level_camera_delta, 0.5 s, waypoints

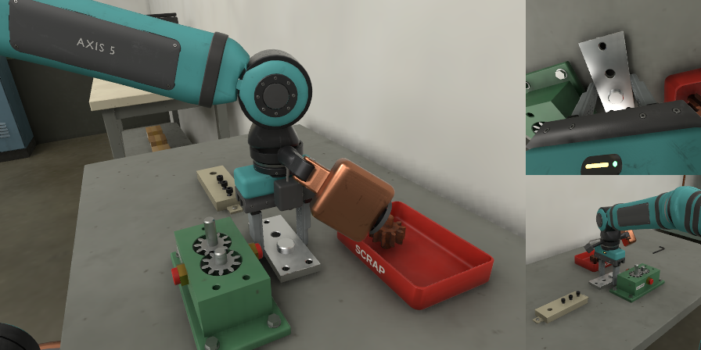R 6 307 435, 0 100 0, 94 0 34, 58. Camera 323, -3 42 91, 100 7 0

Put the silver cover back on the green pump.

R496404496500498500490
